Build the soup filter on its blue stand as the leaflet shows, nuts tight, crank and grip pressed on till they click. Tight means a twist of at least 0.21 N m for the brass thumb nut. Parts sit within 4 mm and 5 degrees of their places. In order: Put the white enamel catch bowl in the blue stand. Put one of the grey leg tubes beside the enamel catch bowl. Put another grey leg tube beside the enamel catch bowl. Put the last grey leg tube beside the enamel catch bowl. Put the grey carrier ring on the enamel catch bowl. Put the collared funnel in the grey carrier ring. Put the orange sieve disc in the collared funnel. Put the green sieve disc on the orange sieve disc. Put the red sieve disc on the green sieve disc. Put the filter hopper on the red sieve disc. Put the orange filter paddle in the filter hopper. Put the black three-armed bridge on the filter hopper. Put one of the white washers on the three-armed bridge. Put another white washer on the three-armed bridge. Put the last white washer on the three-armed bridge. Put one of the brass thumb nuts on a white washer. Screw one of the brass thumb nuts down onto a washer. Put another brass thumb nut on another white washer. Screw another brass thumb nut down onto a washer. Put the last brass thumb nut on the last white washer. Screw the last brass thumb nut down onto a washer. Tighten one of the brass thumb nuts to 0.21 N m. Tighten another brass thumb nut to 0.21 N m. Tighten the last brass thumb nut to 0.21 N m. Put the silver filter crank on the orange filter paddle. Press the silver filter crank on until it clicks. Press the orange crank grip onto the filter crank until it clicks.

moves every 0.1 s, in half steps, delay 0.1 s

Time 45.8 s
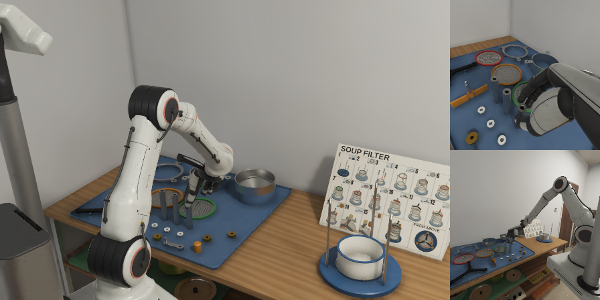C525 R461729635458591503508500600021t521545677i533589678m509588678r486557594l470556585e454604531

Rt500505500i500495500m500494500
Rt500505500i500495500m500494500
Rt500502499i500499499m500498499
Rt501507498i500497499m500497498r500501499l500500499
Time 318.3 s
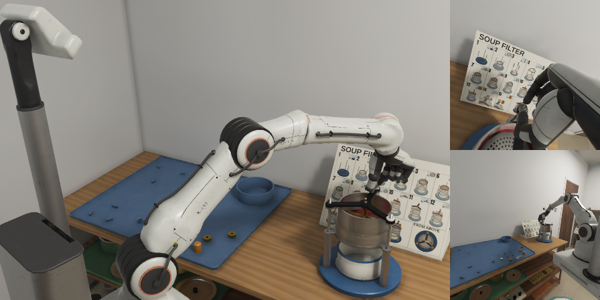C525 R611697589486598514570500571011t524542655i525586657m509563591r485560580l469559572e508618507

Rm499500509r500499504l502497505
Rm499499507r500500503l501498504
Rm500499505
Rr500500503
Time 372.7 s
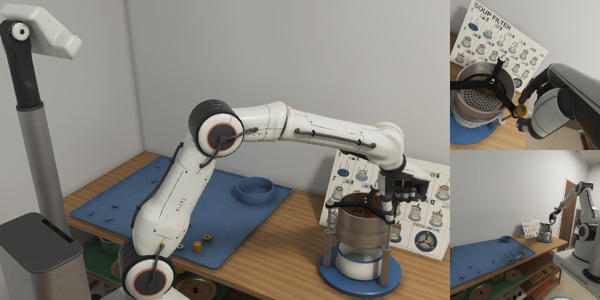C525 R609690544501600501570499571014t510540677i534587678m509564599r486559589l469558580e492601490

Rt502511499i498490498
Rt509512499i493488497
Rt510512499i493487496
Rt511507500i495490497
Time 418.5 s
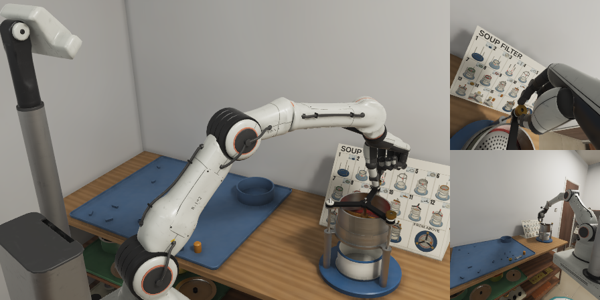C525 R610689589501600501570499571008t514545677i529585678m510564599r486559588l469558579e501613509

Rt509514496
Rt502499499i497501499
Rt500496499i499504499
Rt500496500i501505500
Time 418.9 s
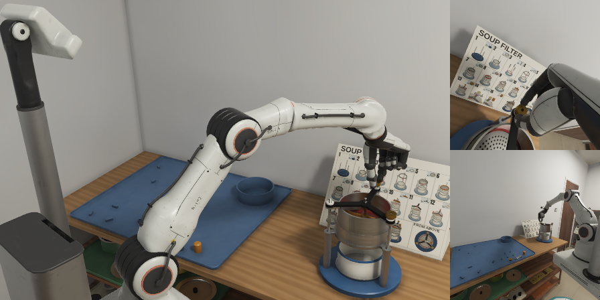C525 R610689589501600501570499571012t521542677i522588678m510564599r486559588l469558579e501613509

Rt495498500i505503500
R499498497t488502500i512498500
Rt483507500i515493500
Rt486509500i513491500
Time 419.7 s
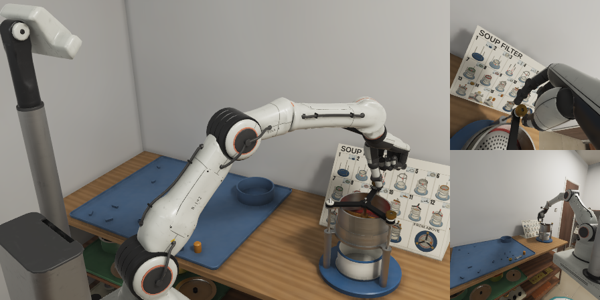C525 R610689589501600500570499571000t503551676i539579677m510564599r486559588l469558579e501613509

Rt512507500
Rt512507499i495492497
Rt512508498i494491496
Rt513509497i493491496
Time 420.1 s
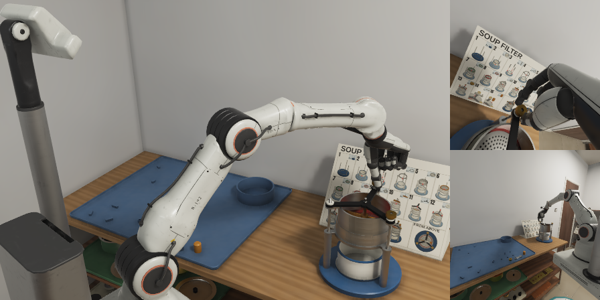C525 R610689589501600500570499571002t507549677i536581678m510564599r486559588l469558579e501613509

Rt513510496i493491495
Rt513511496i493490495
Rt512513496i494489495
Rt511514496i496488496
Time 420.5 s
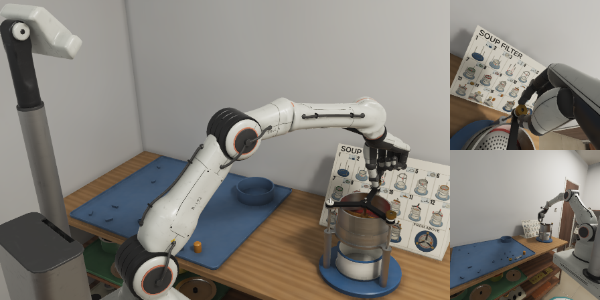C525 R610690589501600501570499571009t516545677i526586678m510564599r486559588l469558579e501613509

Rt504500500i497500500
Rt502497500i499503500
Rt501496500i500504500
Rt498497500i503503500
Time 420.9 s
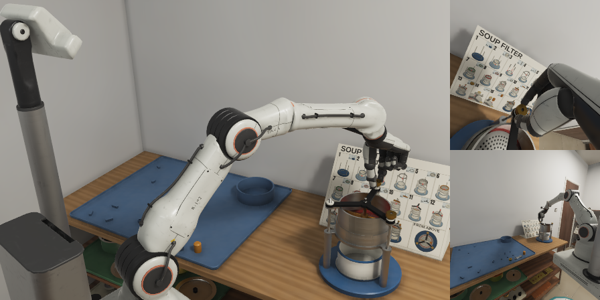C525 R610689589501600501570499571014t521542677i522589678m510564599r486559588l469558579e501613509

Rt490500500i509500500
Rt484505500i514495500
Rt484509500i515492500
Rt491509499i509492499
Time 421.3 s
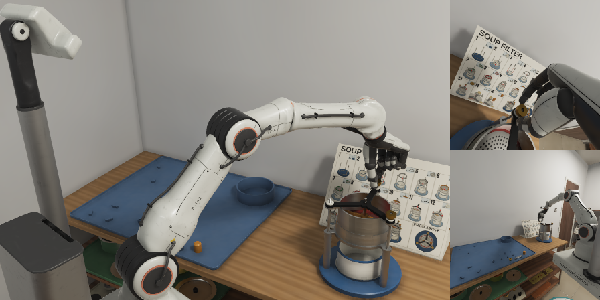C525 R610689589501600500570499571012t507543677i535588678m510564599r486559588l469558579e501613509

Rt501510499i501491498
Rt508512499i494488497
Rt511512499i493487497
Rt512508500i495492498
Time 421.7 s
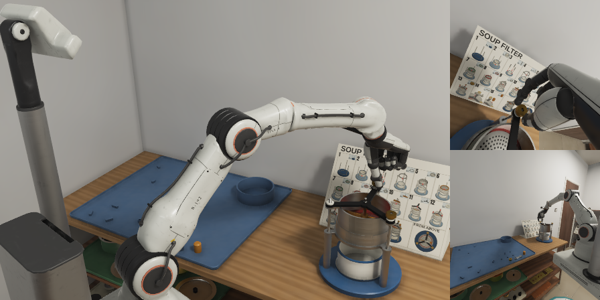C525 R610689589501600501570499571000t504552677i538579677m510564599r486559588l469558579e501613509

Rt512507499i495492497
Rt512508498i494492496
Rt513508497i494492496
Rt513509497i493491496
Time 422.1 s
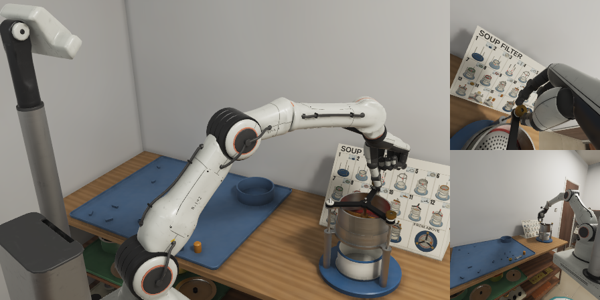C525 R610689589501600501570499571002t507549677i535581678m510564599r486559588l469558579e501613509

Rt514511497i493490496
Rt513512496i494489495
Rt512513496i496488496
Rt510514496i498487496
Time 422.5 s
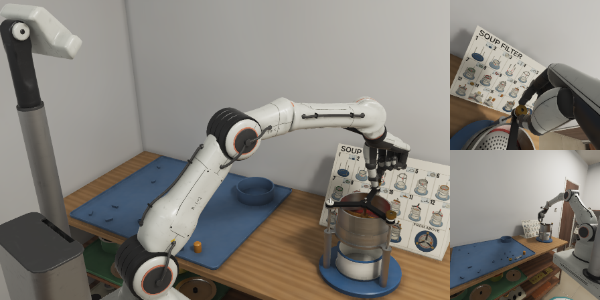C525 R610689589501600501570499571009t516544677i526586678m510564599r486559588l469558579e501613509

Rt503499500i498502500
Rt501496499i499504499
Rt499496499i501504499
Rt493498500i506502500
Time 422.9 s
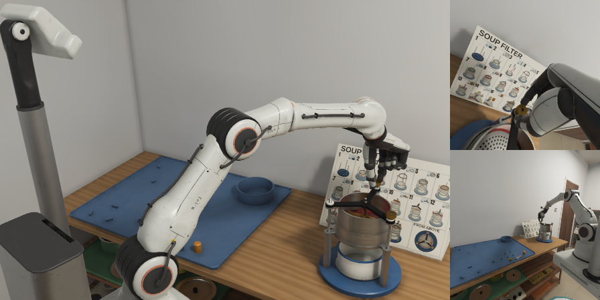C525 R610689589501600501570499571014t521541676i522590677m510564599r486559588l469558579e501613509

Rt486503500i512498500
Rt483508500i515493500
Rt488510500i511491500
Rt497510500i504491500
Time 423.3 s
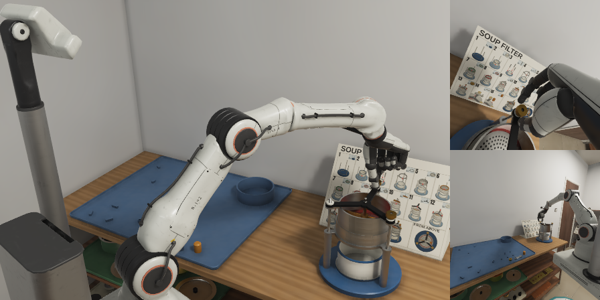C525 R610689589501600500570499571009t504545677i538586678m510564599r486559588l469558579e501613509

Rt506511499i497489498
Rt510512498i493487496
Rt512508499i494491497
R498498499t512507500i495492497
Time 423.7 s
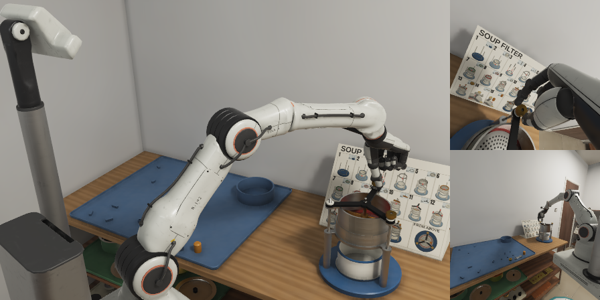C525 R610689589501600500570499571000t504552676i538579677m510564599r486559588l469558579e501613509

Rt512507499i495492497
Rt512508498i494492496
Rt513509497i493491496
Rt514510497i493491496
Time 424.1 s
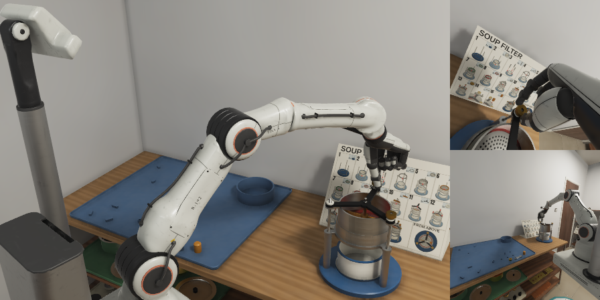C525 R610689589501600501570499571004t509548677i533583678m510564599r486559588l469558579e501613509

Rt514511496i494490495
Rt513513496i495489495
Rt511514496i496487496
Rt504499500i496501500
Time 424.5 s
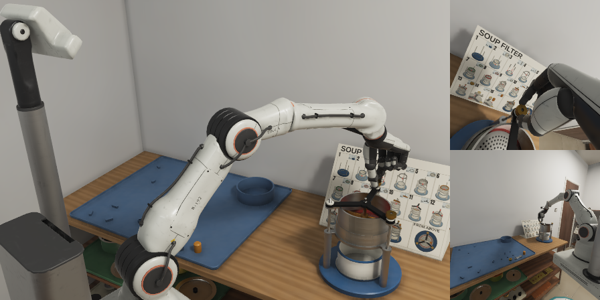C525 R610690589501600501570499571010t518544677i524587678m510564599r486559588l469558579e501613509

Rt502497500i499503500
Rt501496500i500504500
Rt497498500i504502500
Rt489501500i510499500
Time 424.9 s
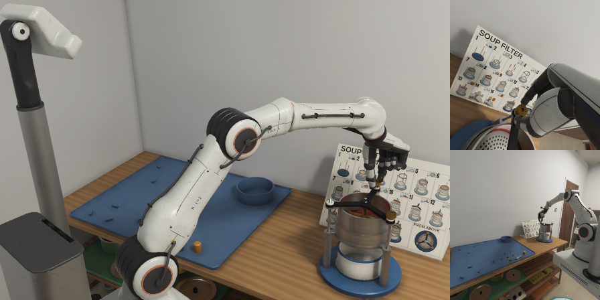C525 R610690589501600501570499571016t521540677i522591678m510564599r486559588l469558579e501613509

Rt484506500i515495500
Rt484509499i514492499
Rt493509499i507491499
Rt503510499i499490498
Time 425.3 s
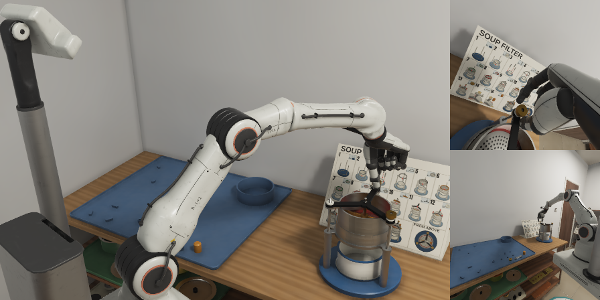C525 R610690589501600500570499571006t502547677i540584678m510564599r486559588l469558579e501613509

Rt510512499i494488497
Rt510512499i493488497
Rt511508500i495492498
Rt512507499i495492497
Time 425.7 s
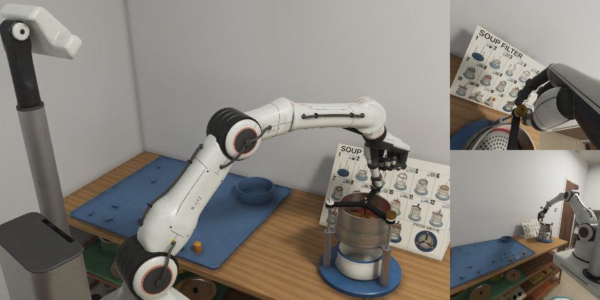C525 R610689589501600501570499571000t504552676i537579678m510564599r486559588l469558579e501613509

Rt513508498i495492496
Rt514508497i494492495
Rt514509497i493491496
Rt514511497i493490496
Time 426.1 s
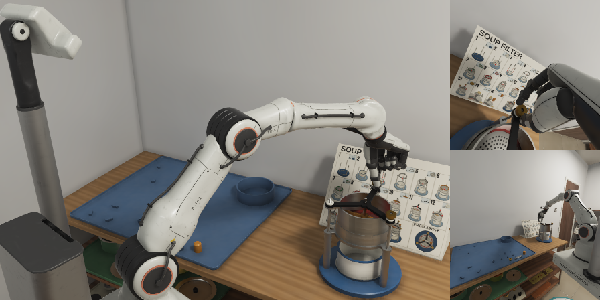C525 R610690589501600501570499571005t510547677i533583678m510564599r486559588l469558579e501613509

Rt513512496i494489496
Rt512514496i496488496
Ri498487496
Rt503498500i498502500
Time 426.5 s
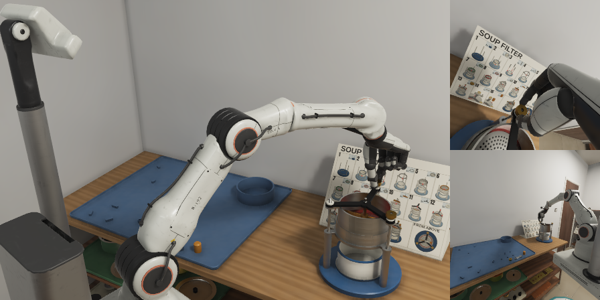C525 R610690589501600501570499571010t518544677i524587678m510564599r486559588l469558579e501613509

Rt501496499i499505499
Rt498496499i502504499
Rt492499500i508501500
Rt485504500i513496500
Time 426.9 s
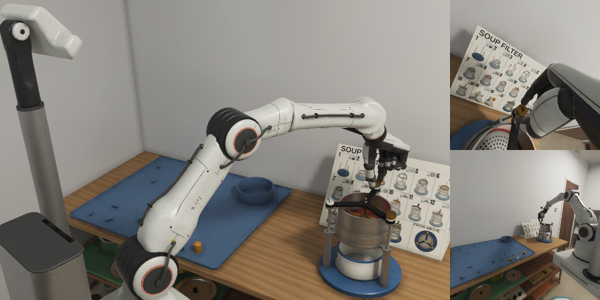C525 R610690589501600501570499571016t521540676i523591677m510564599r486559588l469558579e501613509

Rt484509500i515492500
Rt489509500i510491500
Rt499510500i502491499
Rt507512499i495489497
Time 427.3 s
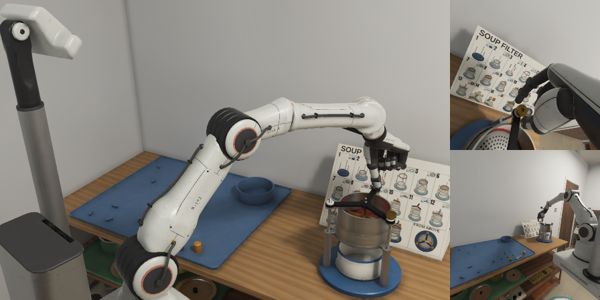C525 R610690589501600500570499571005t503547677i540584678m510564599r486559588l469558579e501613509

Rt511513498i493487496
Rt511508499i494491497
Rt512507499i495492497
Rt512507499i494492497
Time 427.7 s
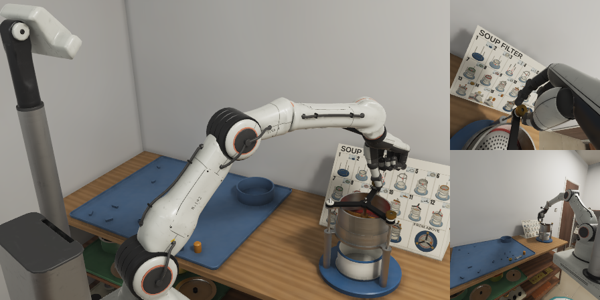C525 R610689589501600501570499571000t505551677i537580678m510564599r486559588l469558579e501613509

Rt513508498i494492496
Rt514509497i493491496
Rt514511497i493490496
Rt514512496i494489495
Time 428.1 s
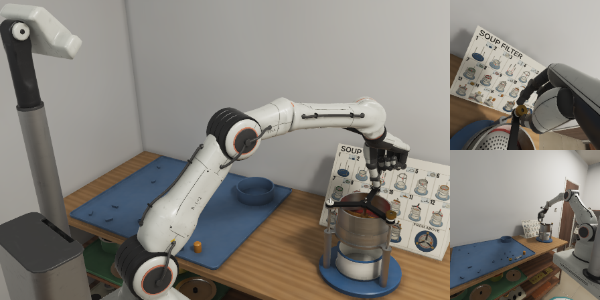C525 R610690589501600501570499571007t511545677i531584678m510564599r486559588l469558579e501613509

Rt512514496i495488496
hold
Rt502499500i497501500
Rt500496499i499504499
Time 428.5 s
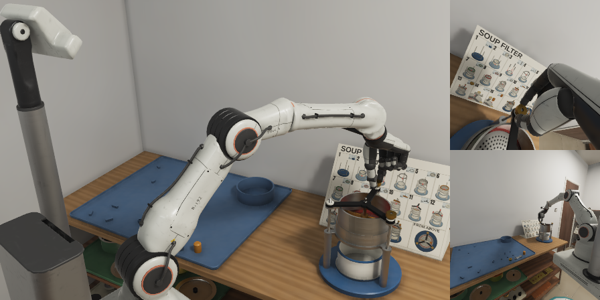C525 R610690589501600501570499571010t521544677i522587678m510564599r486559588l469558579e501613509

Rt499496499i500504499
Rt495498500i506502500
Rt488502500i512499500
R499500497t483507500i515494500
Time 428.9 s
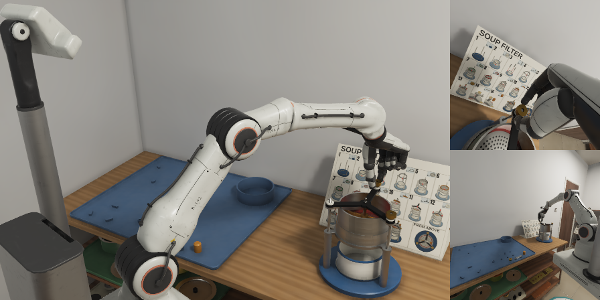C525 R610689589501600501570499571016t519540676i524591677m510564599r486559588l469558579e501613509

Rt486509500i513492500
Rt495509500i505491500
Rt505511499i498489498
Rt510513498i493487496
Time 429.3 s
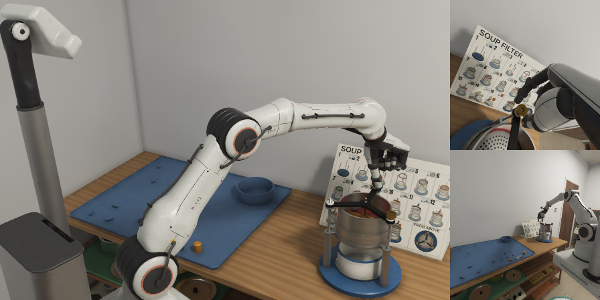C525 R610690589501600501570499571003t502549677i541583678m510564599r486559588l469558579e501613509

Rt512508499i494491497
hold
Rt512507499i495491497
Rt512508498i494491496
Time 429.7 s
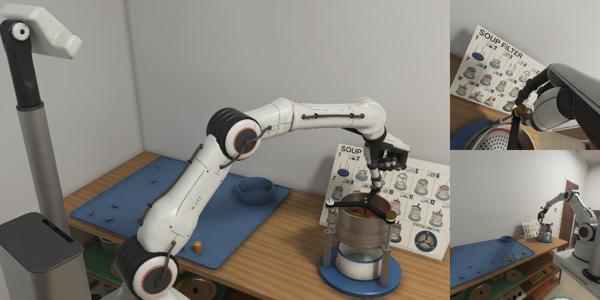C525 R610690589501600501570499571001t506550677i537580678m510564599r486559588l469558579e501613509

Rt513509498i493491496
Rt513510497i492491495
Rt513511496i493490495
Rt512512496i494488496
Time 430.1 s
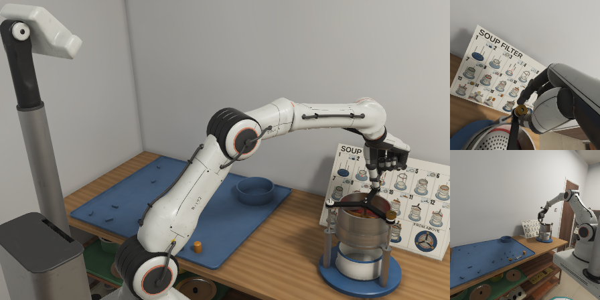C525 R610690589501600501570499571008t514546677i529586678m510564599r486559588l469558579e501613509

Rt510513496i496487496
Rt504500500i497500500
Rt501497500i499503500
Rt500496499i500504499
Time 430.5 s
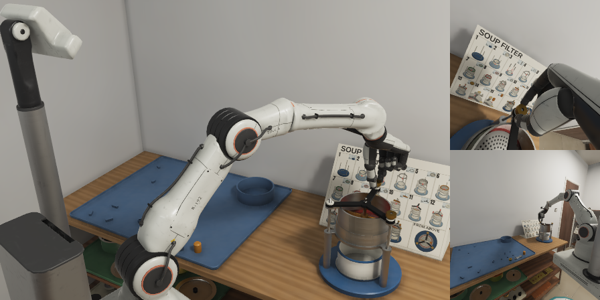C525 R610690589501600501570499571012t521543677i522588678m510564599r486559588l469558579e501613509

Rt497497499i503503499
Rt491500500i509500500
Rt485505500i515496500
Rt484509500i515492500
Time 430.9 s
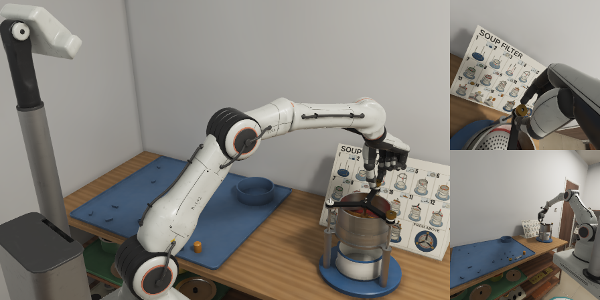C525 R610690589501600501570499571016t514540677i529591678m510564599r486559588l469558579e501613509

Rt491509500i509491500
Rt501510500i500490499
Rt509512499i494488497
Rt511512498i493487496
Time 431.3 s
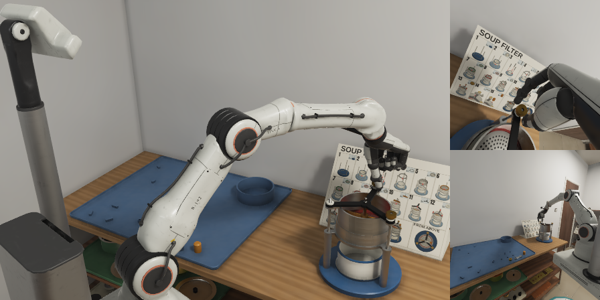C525 R610690589501600500570499571000t504551677i539579677m510564599r486559588l469558579e501613509

Rt511507499i494491497
Rt512507499i495492497
Rt512507498i494492496
Rt513509498i494492496
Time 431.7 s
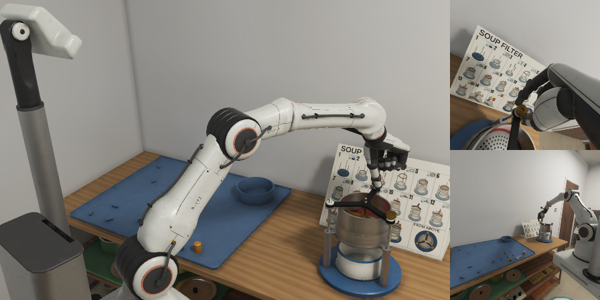C525 R610690589501600501570499571002t507549677i536581678m510564599r486559588l469558579e501613509

Rt513509497i493491496
Rt513511497i493490496
Rt513512496i494489495
Rt512513496i495488496
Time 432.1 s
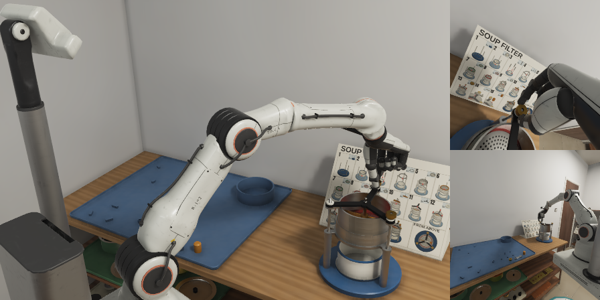C525 R610690589501600501570499571008t514545677i528586678m510564599r486559588l469558579e501613509

hold
Rt503498500i497502500
Rt501496499i499504499
Rt499496499i501504499
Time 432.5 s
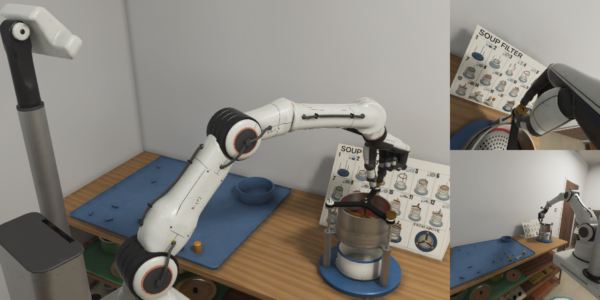C525 R610690589501600501570499571011t521543677i522588678m510564599r486559588l469558579e501613509

Rt493498500i506502500
Rt486503500i512497500
Rt483508500i515493500
Rt488510500i512491500
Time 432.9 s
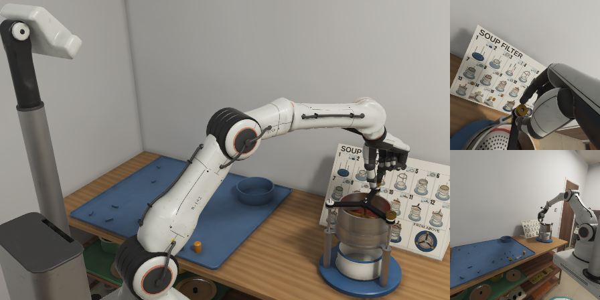C525 R610690589501600501570499571015t513540677i529590678m510564599r486559588l469558579e501613509

Rt497509500i504491499
Rt506511500i497489498
Rt510512499i493487497
R498498499t511508499i494491497
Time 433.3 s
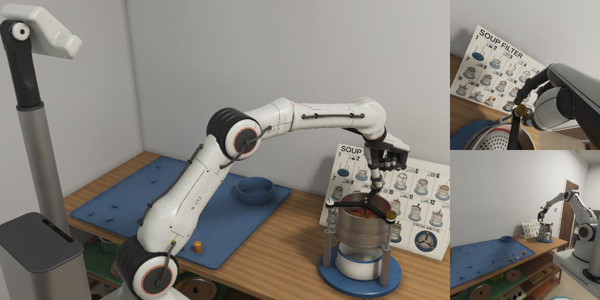C525 R610690589501600500570499571000t504552677i539579677m510564599r486559588l469558579e501613509

Rt512507499
Ri494492496
Rt513508498i494492496
Rt513509497i493492496
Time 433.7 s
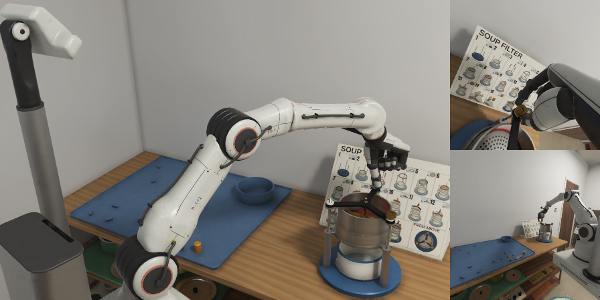C525 R610690589501600501570499571003t507549677i535582678m510564599r486559588l469558579e501613509

Rt514510497i493491496
Rt513511496i493489496
Rt512513496i495488496
Rt511514496i497487496
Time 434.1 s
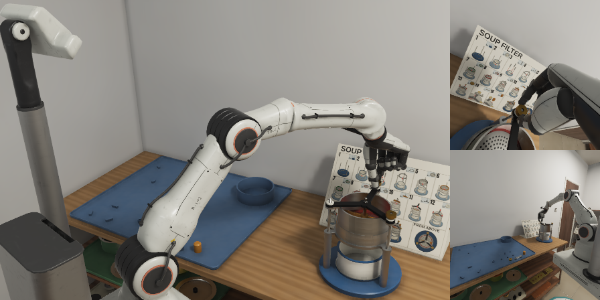C525 R610690589501600501570499571010t516544677i525586678m510564599r486559588l469558579e501613509

Rt504500499i497501499
Rt502497499i499504499
Rt500496499i500504499
Rt496498500i504502500
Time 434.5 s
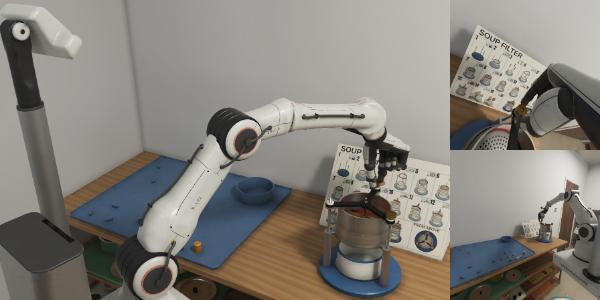C525 R610690589501600501570499571014t521541676i522590677m510564599r486559588l469558579e501613509

Rt489501500i510499500
Rt484506500i515494500
Rt485509500i514492500
Rt493509500i507492500
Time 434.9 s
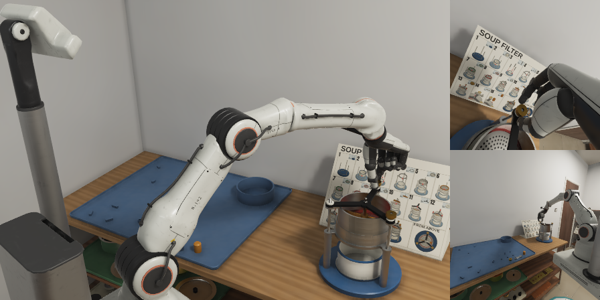C525 R610690589501600500570499571011t506543676i536587678m510564599r486559588l469558579e501613509

Rt503511500i499490499
Rt510513499i494487497
Rt511512498i494488496
Rt511507499i495492497
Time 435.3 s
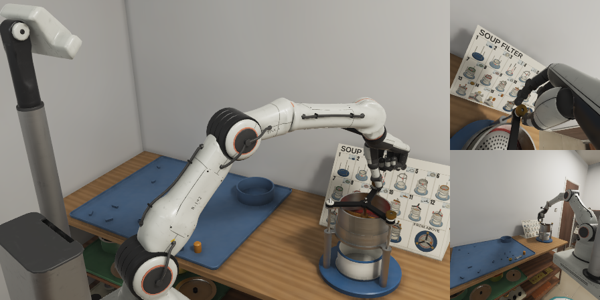C525 R610690589501600500570499571000t504552677i538579678m510564599r486559588l469558579e501613509

Rt512507499i495492497
Rt513507498i494492496
Rt513508498i493492496
Rt514509497i493491495
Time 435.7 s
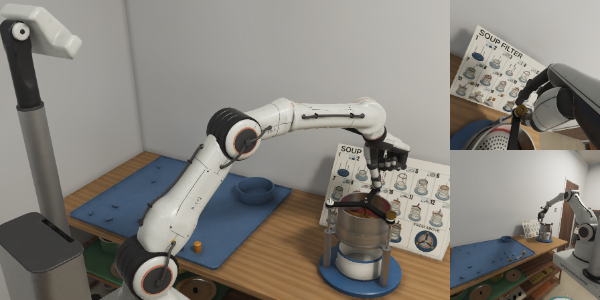C525 R610690589501600501570499571003t508548677i535582678m510564599r486559588l469558579e501613509

Rt514511497i493490496
Rt514512496i494489496
Ri495488496
Rt510514496
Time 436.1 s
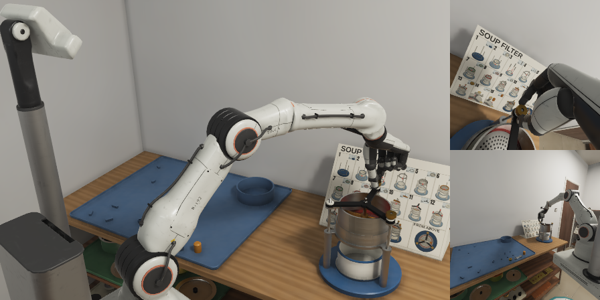C525 R610690589501600501570499571010t516544677i526586678m510564599r486559588l469558579e501613509

Rt502498500i498502500
Rt500495500i500505500
Rt497496500i502504500
Rt491499500i508501500
